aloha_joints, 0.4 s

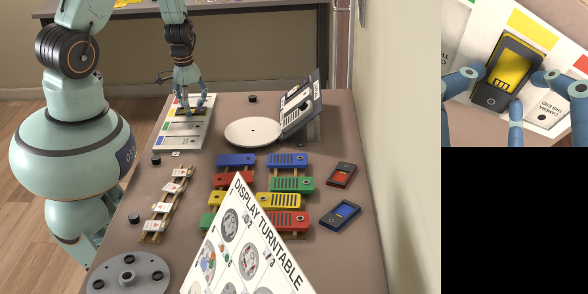R joints -56 39 127 -27 12 -8, 202 317 29, 2 -1 -100, -1 100 -1, 52, tips 0 -45 147, 24 16 146, -23 16 146. Torso joints 309. Base. Camera 564 -1159 803, -16 83 -53, 99 13 -10
[-0.975, 0.675, 2.220, -0.471, 0.211, -0.142, 0.37, 0.000, -0.045, 0.147, 0.024, 0.016, 0.146, -0.023, 0.016, 0.146, 0.309, 0.000, 0.000, 0.000]

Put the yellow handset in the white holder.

[-0.975, 0.675, 2.220, -0.470, 0.211, -0.142, 0.60, 0.000, -0.052, 0.147, 0.042, 0.025, 0.147, -0.043, 0.025, 0.147, 0.309, 0.000, 0.000, 0.000]
